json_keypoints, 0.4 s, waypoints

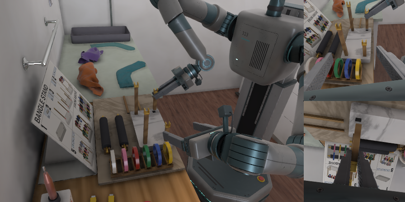R 576 -119 138, 79 -26 -56, 31 95 0, 14. L 692 200 218, -10 -88 -47, -99 11 0, 100. Base. Camera 1072 590 682, -46 -69 -56, -85 53 4
{"right": {"points": [480.8, -87.8, 205.1, 570.3, -134.7, 138.1, 580.8, -102.5, 138.2]}, "left": {"points": [703.8, 305.7, 273.6, 632.5, 206.7, 217.7, 751.8, 193.8, 217.3]}, "base": [0.0, 0.0, 0.000]}

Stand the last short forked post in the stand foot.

{"right": {"points": [482.2, -89.5, 202.4, 572.8, -129.9, 134.2, 579.2, -110.5, 134.2]}, "left": {"points": [703.9, 305.5, 273.7, 632.7, 206.6, 217.7, 752.0, 193.6, 217.3]}}
